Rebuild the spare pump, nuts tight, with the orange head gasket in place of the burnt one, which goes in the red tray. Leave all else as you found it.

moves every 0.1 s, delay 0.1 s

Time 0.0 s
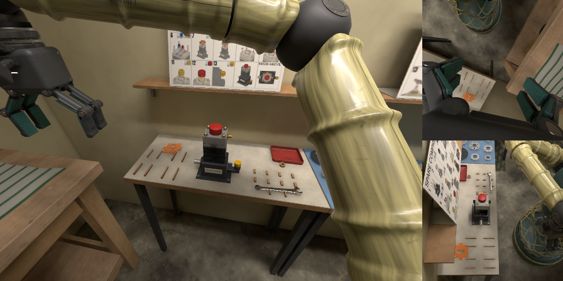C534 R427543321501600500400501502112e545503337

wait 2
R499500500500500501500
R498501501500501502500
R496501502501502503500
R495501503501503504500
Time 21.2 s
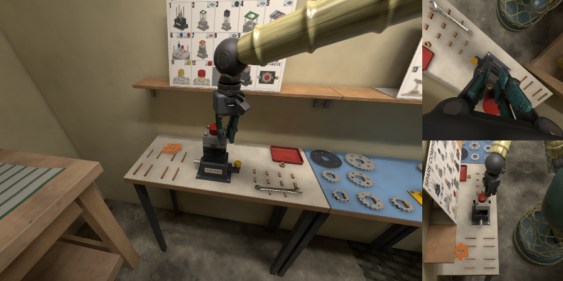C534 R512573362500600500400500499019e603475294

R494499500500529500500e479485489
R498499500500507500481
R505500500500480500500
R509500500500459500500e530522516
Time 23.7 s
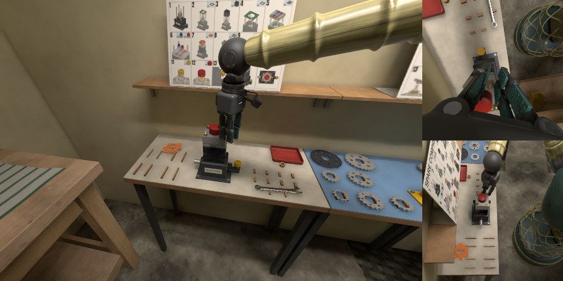C534 R515573363500600501423501436019e613484301

R490500496499551501500e471471481
R490500499500551500500e468472481
R490500500500547500500e468475482
R494499500500529500500
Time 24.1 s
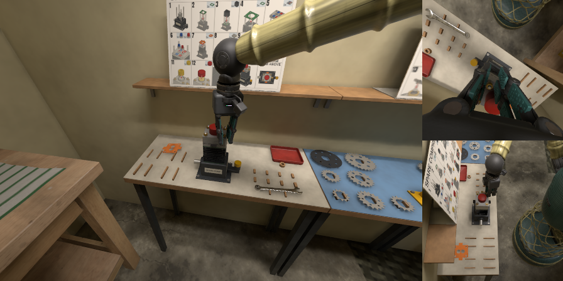C534 R511573362500600500400500508019e600472293

R499499500500506500481
R505500500500480500500
R509500500500460500500e531523516
R509500501500450500500e536529521
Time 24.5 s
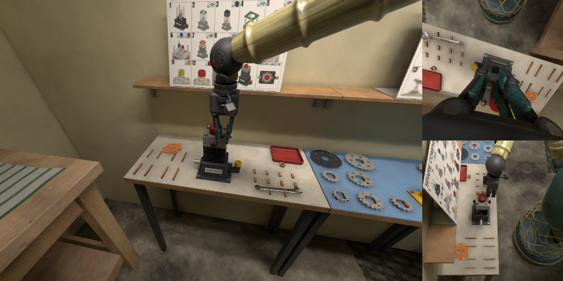C534 R512573362500600500400500503013e604476295

R509500503500448500500e533530521
R508500505501449500500e528530520
R507500506501449500500e524530519
R506500508500448500500e520529519
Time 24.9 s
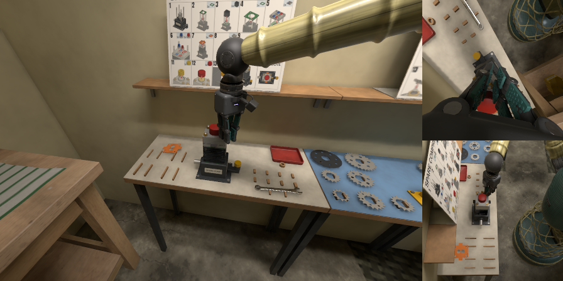C534 R515573363500600500426500433012e617488303

R505500509500449499500e516528519
R503500509501450499500e513526519
R501500509501453500500e510523517
R501500506501471500500e506514510
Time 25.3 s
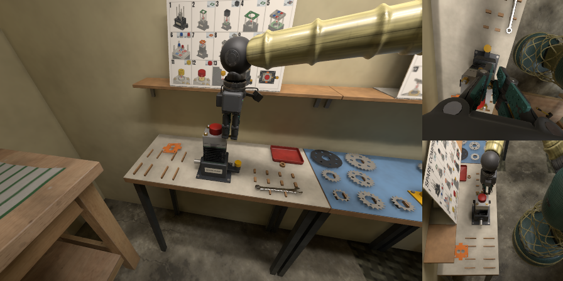C534 R517573367500600500493500400012e623500311

R500500501501493500510
R500500496501520500507
R499500492500541500500e492479484
R497499490500550500500e488475482
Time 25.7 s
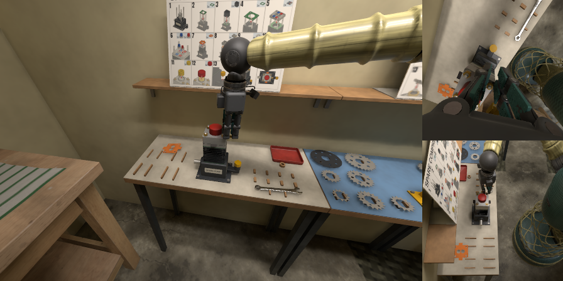C534 R517573367500600500489500401019e621497309

R495499491500551500500e485474482
R494500493500551500500e481472482
R493500493500551500500e478472482
R491499494500551500500e475471482
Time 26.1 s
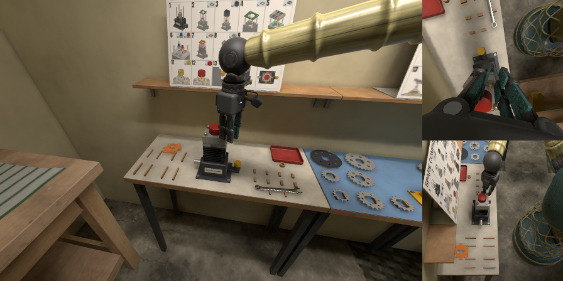C534 R515573363500600500423500436019e614485301

R490499496500551501500e472472481
R490499499499551501500e468472481
R491499500499547501500e468475482
R494499500500529500500e480485489
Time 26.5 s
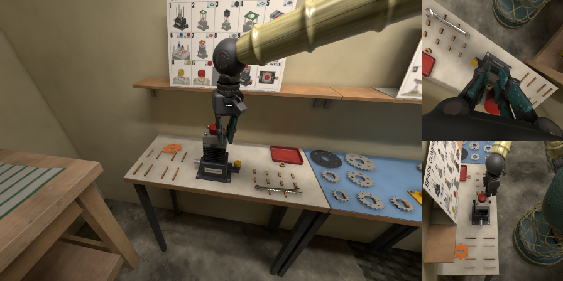C534 R511573362500600500400500508019e600473293

R498500500500507500481
R504501500500480500500
R508500500501459500500e529522515
R509500501501450500500e534529519
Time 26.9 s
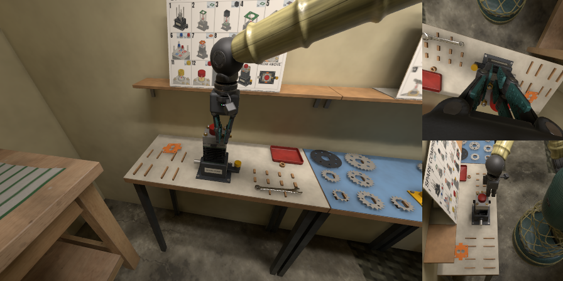C534 R512573362500600500400500504012e605476295

R509500503500448500500e532530520
R508500505500448499500e528530521
R507500506500448499500e524530520
R506500508501449500500e520528519
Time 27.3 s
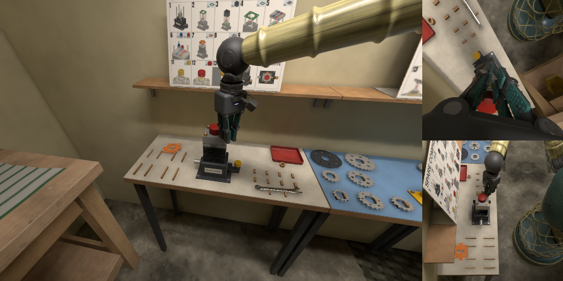C534 R515573363500600500426500433012e617489303

R505500509501448500500e517527518
R503500509501449500500e513526518
R502500509501453499500e510524516
R501500506501470500500
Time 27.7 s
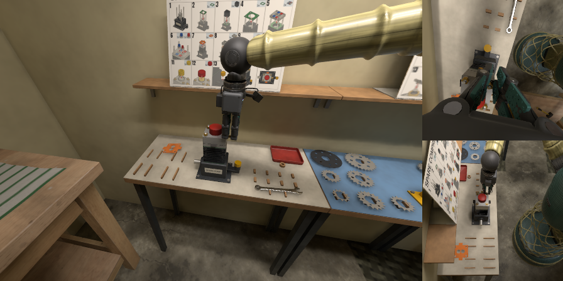C534 R517573367500600500493500400012e623500311

R500500501501493500510
R500500496501520500507
R499500492500541500500e492479486
R497499490500550500500e488476484
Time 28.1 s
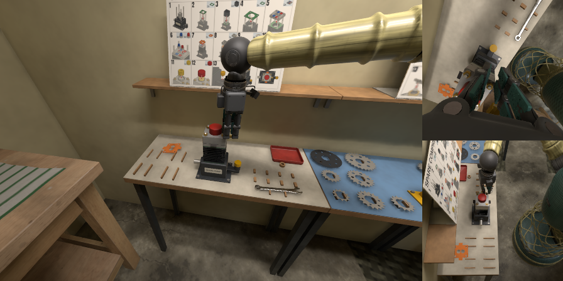C534 R517573367500600500489500401020e622497309

R495499491500551500500e485474482
R494500493499551500500e481473482
R493499493499551500500e478472482
R491499495500550500500e475471482
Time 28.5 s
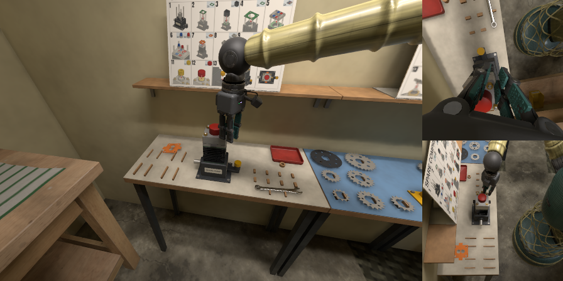C534 R515573363500600500423500436019e614485301

R490499496500551500500e472471481
R490500498500551501500e469472481
R491500500500547501500e469475482
R494499500500529500500e480485489
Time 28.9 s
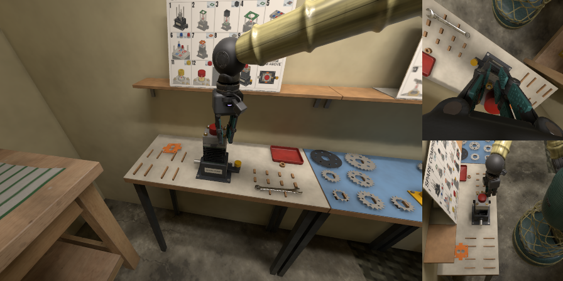C534 R511573362500600500400500507019e601473293

R499499500500507500481e495497497
R505500500500480500500
R508500500500459500500e529522516
R509500501500450500500e534529521
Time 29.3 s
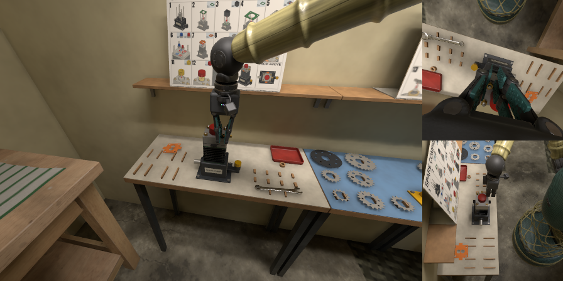C534 R512573362500600500400500503013e605476295

R509500503500448500500e532530520
R508500505501448499500e528530520
R507500506501449499500e524530519
R506500508500449500500e520528518
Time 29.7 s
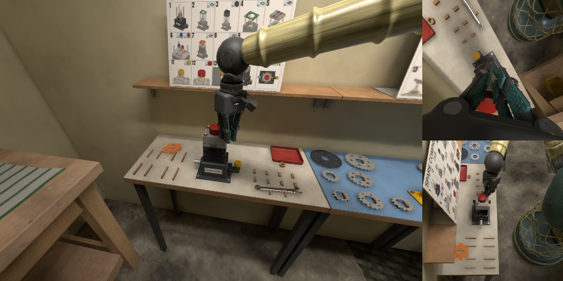C534 R515573363500600500426500433012e617489304

R505500508500449500500e516527518
R503500509501449500500e513526518
R502500509501453500500e509523516
R501500506501471500500e505514510
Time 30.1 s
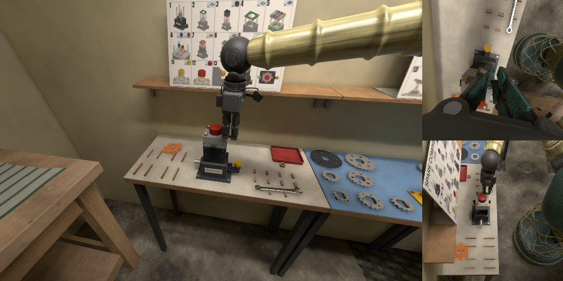C534 R517573367500600499494499400012e623500311

Re502505503
hold
hold
hold
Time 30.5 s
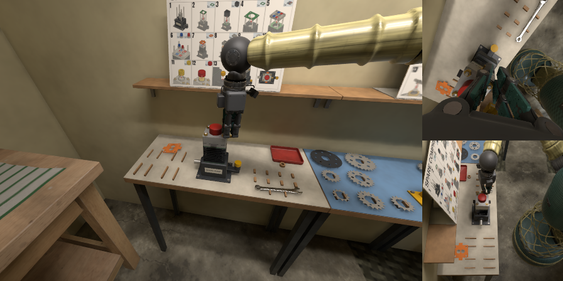C534 R517573368500600500511500401012e624502312

R500500499501504499510
R500500496500521499507
R498499492500541500500e493480486
R496499490500550500500e490476483
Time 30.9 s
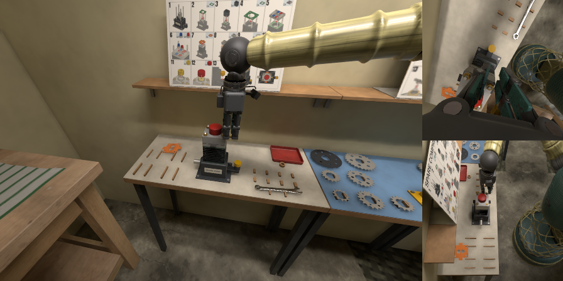C534 R517573366500600500479500402019e622497309

R496499491500551500500e486474482
R494500492500550500500e483473482
R492499493500550501500e480472482
R491499495500551501500e476472481
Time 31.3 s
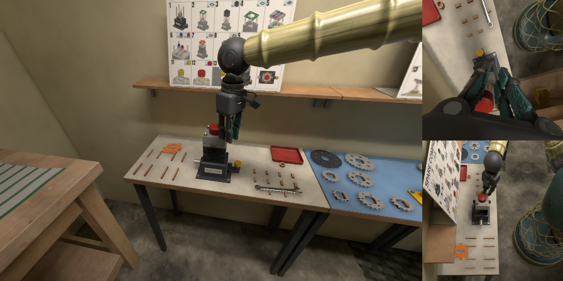C534 R515573363500600501417500444019e614486302

R491499496499551501500e472472481
R490500498499551500500e468472481
R490499500500547500500e468474483
R494499500500529500500
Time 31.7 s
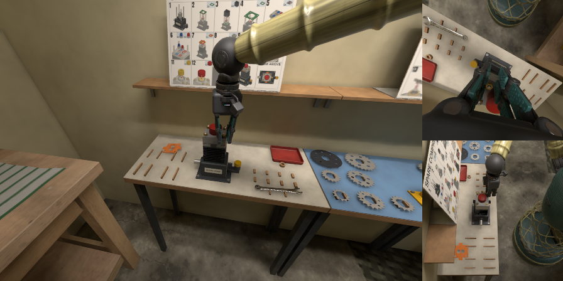C534 R511573362500600500401500516019e601474294

R499500500500506500481
R505501500500480500500
R508500500500460500500e529523515
R509500501500450500500e535530520
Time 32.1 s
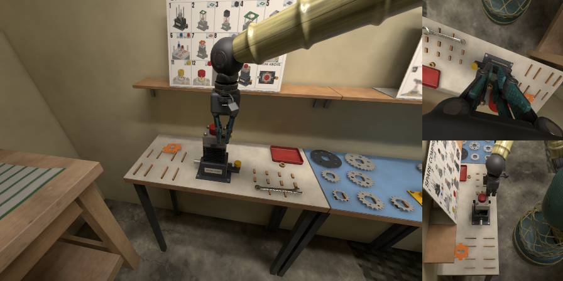C534 R512573362500600500400500494012e605477296

R509500503500448500500e532530520
R508500505501449500500e527529520
R507500506501449500500e523529519
R506500508501448500500e519529519
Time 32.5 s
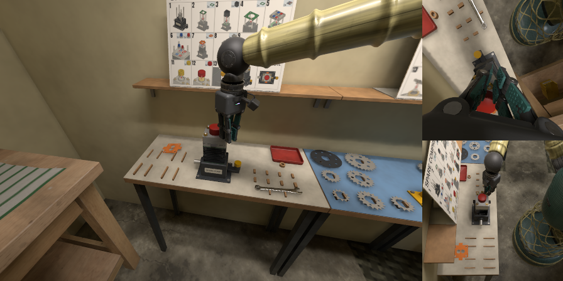C534 R516573364500600500433500426012e618490304

R504499509501449499500e516528518
R502499509501449499500e512526518
R501499509501453500500e509523516
R500500505501471500500
